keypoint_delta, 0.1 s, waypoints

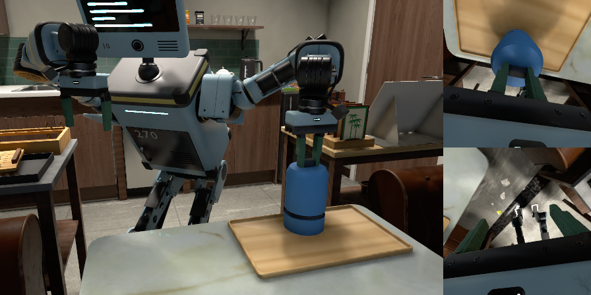R -341 176 840, 0 100 0, -93 0 36, 110. L 208 252 765, 0 100 -1, -96 0 -27, 29. Base. Camera 429, 0 27 96, 100 0 0

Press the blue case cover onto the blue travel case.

L500504501529500507473500492 B499500500
